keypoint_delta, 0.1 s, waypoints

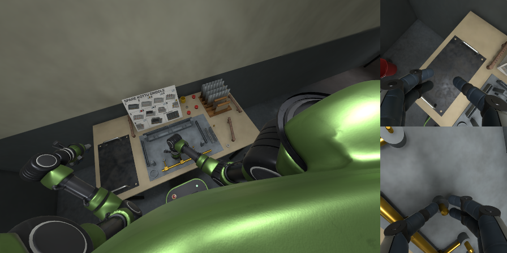R -94 957 293, 0 95 30, 2 -30 95, 15, tips 0 -17 145, 12 16 146, -12 16 146. L -555 647 186, -40 90 18, 53 6 85, 30, tips 0 24 146, 12 -23 147, -12 -23 147. Base. Camera 1003, 0 88 48, 100 0 0

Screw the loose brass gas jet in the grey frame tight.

R527500507472499491429502466i500500500m500500500 L500501500501499505497498498t500500500i500500499m500500499 B500500500
